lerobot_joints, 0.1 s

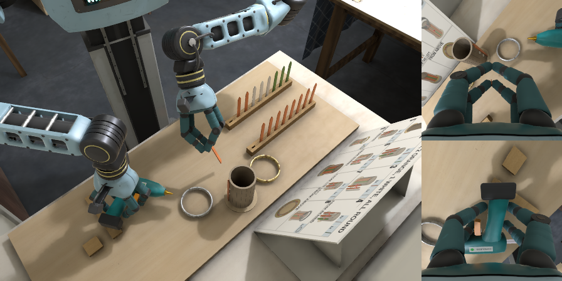R joints 70 35 -83 91 -113 89 6, 511 -164 73, 7 -11 -99, -65 -76 4, 29, tips 19 -15 131, 19 31 131, -19 28 131, -19 -35 131. L joints 62 34 -77 120 33 -88 134, 492 55 145, 59 -7 -80, -49 -82 -29, 0, tips 19 7 130, 19 -6 130, -19 -7 131, -19 7 131. Torso joints 751. Base. Camera 893 -107 777, -52 23 -82, 43 90 -3
{"right_j1.pos": 70.3, "right_j2.pos": 35.4, "right_j3.pos": -82.8, "right_j4.pos": 91.0, "right_j5.pos": -113.2, "right_j6.pos": 89.0, "right_j7.pos": 6.2, "right_grip.pos": 26, "right_thumb_x.pos": 19.3, "right_thumb_y.pos": -14.7, "right_thumb_z.pos": 131.0, "right_index_x.pos": 18.6, "right_index_y.pos": 30.9, "right_index_z.pos": 131.0, "right_middle_x.pos": -18.6, "right_middle_y.pos": 27.6, "right_middle_z.pos": 131.1, "right_ring_x.pos": -18.6, "right_ring_y.pos": -34.5, "right_ring_z.pos": 131.1, "left_j1.pos": 61.6, "left_j2.pos": 33.9, "left_j3.pos": -76.8, "left_j4.pos": 119.7, "left_j5.pos": 32.6, "left_j6.pos": -87.8, "left_j7.pos": 133.8, "left_grip.pos": 0, "left_thumb_x.pos": 18.6, "left_thumb_y.pos": 7.1, "left_thumb_z.pos": 130.1, "left_index_x.pos": 18.6, "left_index_y.pos": -6.2, "left_index_z.pos": 130.3, "left_middle_x.pos": -18.6, "left_middle_y.pos": -7.4, "left_middle_z.pos": 130.7, "left_ring_x.pos": -18.6, "left_ring_y.pos": 7.3, "left_ring_z.pos": 130.9, "t1.pos": 751.2, "forward.pos": 0.0, "left.pos": 0.0, "turn_left.pos": 0.0}

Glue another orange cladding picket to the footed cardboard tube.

{"right_j1.pos": 70.4, "right_j2.pos": 35.4, "right_j3.pos": -82.7, "right_j4.pos": 91.0, "right_j5.pos": -113.1, "right_j6.pos": 89.0, "right_j7.pos": 6.2, "right_grip.pos": 12, "right_thumb_x.pos": 19.3, "right_thumb_y.pos": -10.0, "right_thumb_z.pos": 129.6, "right_index_x.pos": 17.6, "right_index_y.pos": 23.9, "right_index_z.pos": 130.1, "right_middle_x.pos": -19.6, "right_middle_y.pos": 20.2, "right_middle_z.pos": 128.8, "right_ring_x.pos": -19.6, "right_ring_y.pos": -28.2, "right_ring_z.pos": 130.6, "left_j1.pos": 61.8, "left_j2.pos": 32.8, "left_j3.pos": -76.7, "left_j4.pos": 116.9, "left_j5.pos": 32.7, "left_j6.pos": -86.6, "left_j7.pos": 132.7, "left_grip.pos": 0, "left_thumb_x.pos": 18.6, "left_thumb_y.pos": 5.6, "left_thumb_z.pos": 129.5, "left_index_x.pos": 18.6, "left_index_y.pos": -3.1, "left_index_z.pos": 129.0, "left_middle_x.pos": -18.6, "left_middle_y.pos": -3.2, "left_middle_z.pos": 128.8, "left_ring_x.pos": -18.6, "left_ring_y.pos": 3.0, "left_ring_z.pos": 129.1, "t1.pos": 751.3, "forward.pos": -0.1, "left.pos": 0.1, "turn_left.pos": 0.0}
